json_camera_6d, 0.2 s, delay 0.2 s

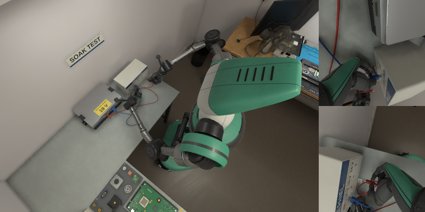R -86 -191 1175, -84 48 26, 29 1 96, 0, tips 17 35 106, 19 55 108, 7 45 62, -10 43 56, -22 42 51. L -175 -138 1147, 16 -88 45, 1 -45 -89, 5, tips 14 -37 124, 24 -56 125, 7 -57 125, -10 -43 56, -22 -42 51. Base. Camera 1059, 4 -41 -91
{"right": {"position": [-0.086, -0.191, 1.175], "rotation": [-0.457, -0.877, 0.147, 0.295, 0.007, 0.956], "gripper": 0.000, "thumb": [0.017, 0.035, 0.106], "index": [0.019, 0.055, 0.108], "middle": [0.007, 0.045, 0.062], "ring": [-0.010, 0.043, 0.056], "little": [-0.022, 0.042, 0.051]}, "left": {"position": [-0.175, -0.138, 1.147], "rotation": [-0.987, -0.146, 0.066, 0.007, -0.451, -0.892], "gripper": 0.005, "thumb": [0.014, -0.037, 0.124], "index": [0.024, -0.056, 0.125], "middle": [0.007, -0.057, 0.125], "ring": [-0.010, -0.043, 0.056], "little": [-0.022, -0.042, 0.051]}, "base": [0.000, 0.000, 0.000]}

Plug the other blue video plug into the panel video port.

{"right": {"position": [-0.087, -0.191, 1.175], "rotation": [-0.457, -0.877, 0.148, 0.295, 0.007, 0.955], "gripper": 0.000, "thumb": [0.018, 0.040, 0.104], "index": [0.020, 0.050, 0.105], "middle": [0.007, 0.045, 0.062], "ring": [-0.010, 0.043, 0.056], "little": [-0.021, 0.042, 0.051]}, "left": {"position": [-0.179, -0.137, 1.145], "rotation": [-0.997, -0.065, 0.029, 0.004, -0.456, -0.890], "gripper": 0.000, "thumb": [0.017, -0.060, 0.115], "index": [0.022, -0.046, 0.121], "middle": [0.006, -0.046, 0.120], "ring": [-0.010, -0.044, 0.056], "little": [-0.021, -0.042, 0.051]}, "base": [0.000, 0.000, 0.000]}
